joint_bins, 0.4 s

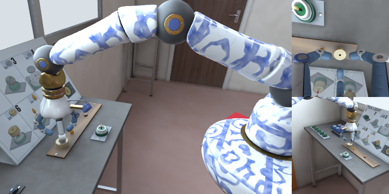R joints -22 63 4 55 -4 62 -61, 627 253 45, 1 0 -100, 5 100 0, 47, tips 0 -32 133, 27 16 133, -27 15 133. Torso joints 519. Camera 172 584 487, 40 -78 -48, -87 -49 8

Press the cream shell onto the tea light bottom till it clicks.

128 140 128 126 127 119 128 84 128 128 128 128 128 128 128 128 128 128
